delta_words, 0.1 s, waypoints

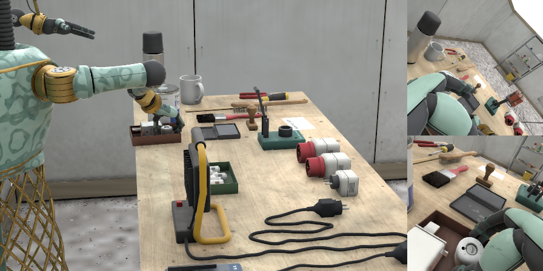R -124 679 1979, -10 92 39, 98 3 19, 43, tips 13 11 104, 18 67 105, 3 67 105. L -373 375 2001, 77 11 -63, -57 -32 -76, 81, tips 13 10 103, 18 -89 104, 3 -89 105. Camera 718, -1 33 94, 100 2 0

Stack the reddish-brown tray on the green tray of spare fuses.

R up 20 open 1t500500500i500500500m499500500 L right 0
